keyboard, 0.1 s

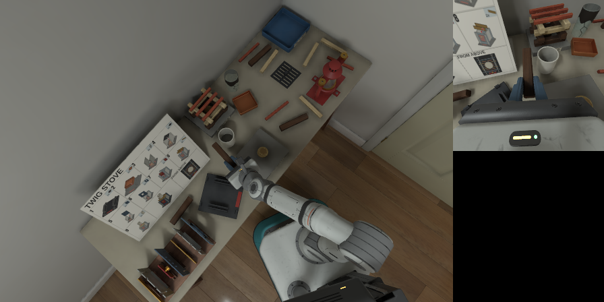R -95 1239 305, -51 63 58, 75 0 66, 21. Camera 1340, -8 96 27, 100 9 0

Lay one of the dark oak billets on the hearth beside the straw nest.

> d5 r1 e4 j1 x8
